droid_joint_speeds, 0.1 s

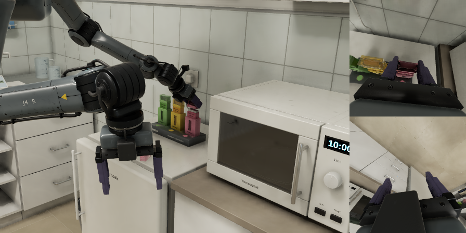R joints -22 -5 24 130 37 -108 40, 252 -389 253, 10 7 -99, -98 16 -9, 94. L joints 27 41 -55 75 4 -51 -99, 614 401 174, 64 37 -67, 50 -87 0, 50. Torso joints 710. Base. Camera 169 -1051 615, 23 92 -31, 97 -24 2

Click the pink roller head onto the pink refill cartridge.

[0.00, 0.00, 0.00, 0.00, 0.00, 0.00, 0.00, 0.00, 0.01, -0.06, -0.05, -0.09, 0.07, 0.01, 0.00, 0.58, 0.000, 0.000, 0.000, 0.00]
